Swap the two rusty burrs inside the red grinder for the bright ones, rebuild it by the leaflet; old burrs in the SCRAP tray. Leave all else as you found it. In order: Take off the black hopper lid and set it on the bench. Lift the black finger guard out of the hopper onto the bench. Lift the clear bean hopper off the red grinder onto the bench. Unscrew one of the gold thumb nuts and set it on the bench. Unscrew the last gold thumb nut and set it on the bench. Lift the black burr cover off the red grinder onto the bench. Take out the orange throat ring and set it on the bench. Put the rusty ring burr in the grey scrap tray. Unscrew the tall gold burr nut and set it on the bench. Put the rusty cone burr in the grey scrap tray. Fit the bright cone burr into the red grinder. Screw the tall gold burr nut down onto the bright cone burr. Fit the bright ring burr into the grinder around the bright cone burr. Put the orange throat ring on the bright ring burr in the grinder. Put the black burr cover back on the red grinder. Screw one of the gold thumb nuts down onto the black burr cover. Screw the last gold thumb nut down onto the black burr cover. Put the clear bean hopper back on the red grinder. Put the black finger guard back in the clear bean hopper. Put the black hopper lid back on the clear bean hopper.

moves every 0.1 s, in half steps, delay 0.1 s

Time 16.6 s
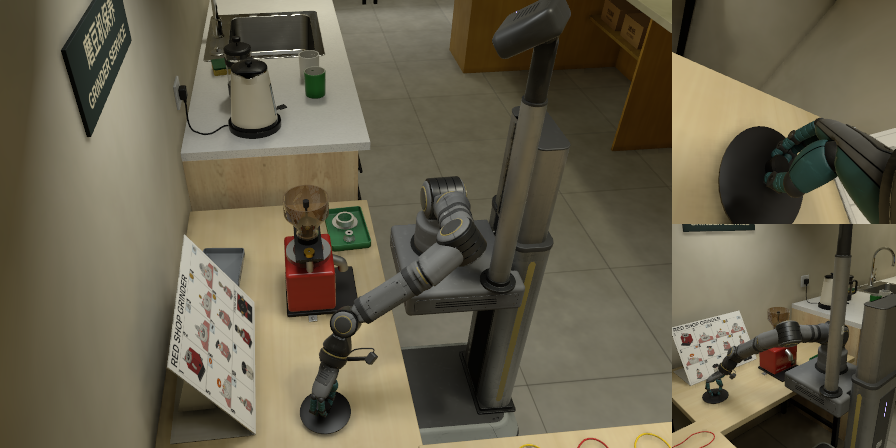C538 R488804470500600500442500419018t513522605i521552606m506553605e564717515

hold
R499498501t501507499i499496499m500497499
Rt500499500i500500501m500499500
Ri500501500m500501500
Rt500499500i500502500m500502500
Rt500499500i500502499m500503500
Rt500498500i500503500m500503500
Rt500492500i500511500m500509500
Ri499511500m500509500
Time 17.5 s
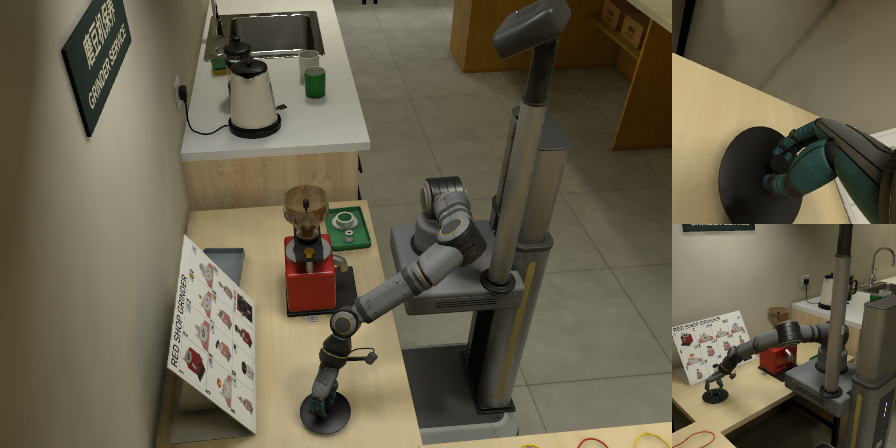C538 R488804470500600500442500419028t513518605i521557606m506558605e564717515

Rt500496500i499508499
hold
R499498501t500503500i500499500m500499500
R499482501i500498500
R499462501
R500438503
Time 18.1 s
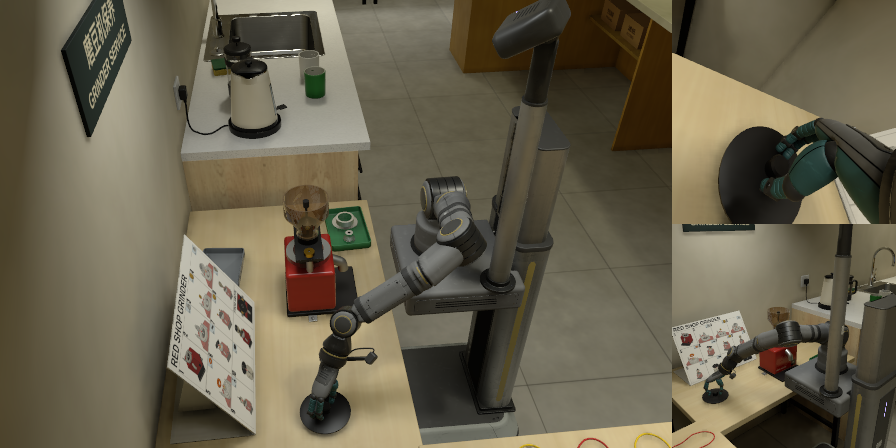C538 R488803470500600500442500419035t513516605i520563606m506563605e565716515

R500420506
R494398514500506500500
R491380525500510500500
R483368540500518500500
R478368556500522500500
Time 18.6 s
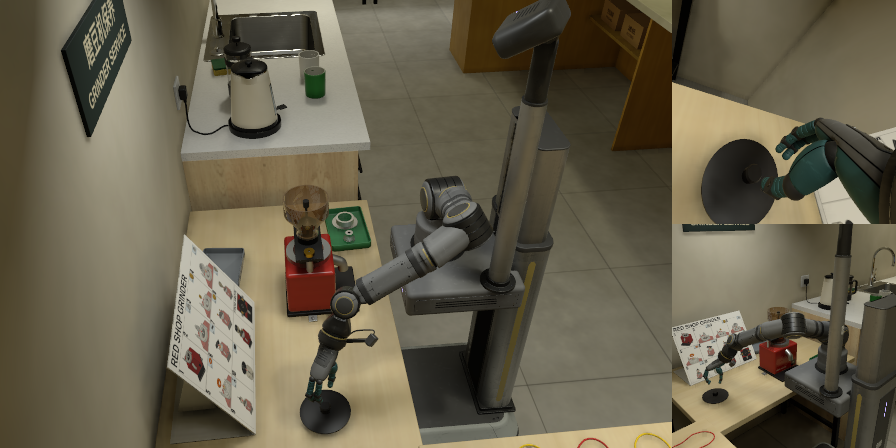C538 R487784472500600500439500421034t513516605i520563605m506563605e569704520

R473374571500530500500
R469382584500534500500
R464394596500540500500
R461402605501544499500
R462410612501546499500
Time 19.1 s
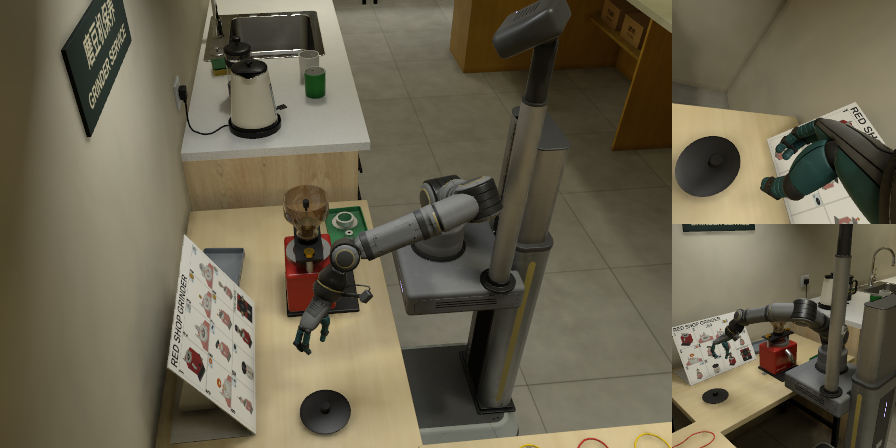C538 R482759488500600500423499436034t513516605i520563605m506563605e574694526

R465412615500548500500
R469414619500548500500e517498506
R474416622500550500500e514504501
R481418624501550499500e510508496
R487420624501550499500e504506496
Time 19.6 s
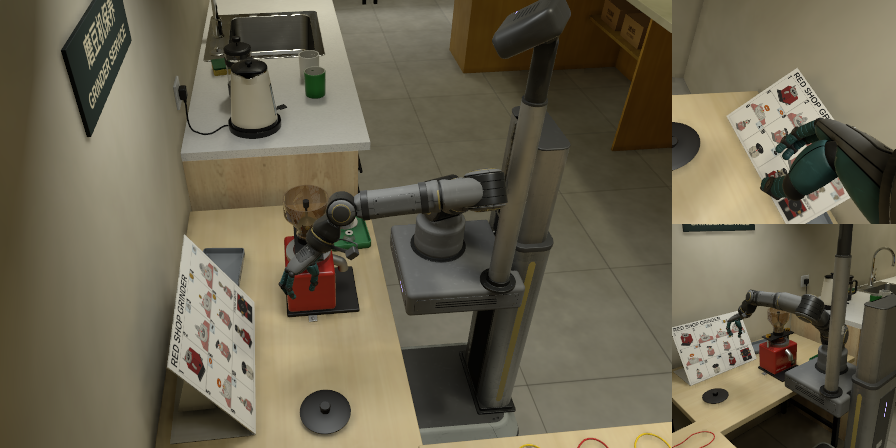C538 R475741512500600499406500466034t513516605i520563605m506563605e577693528

R491420626500548500500e500506494
R495422627501548501500e493506493
R500424629501548501500e488506492
R502426629501548499500e480502494
R505430632501548499500e472500496
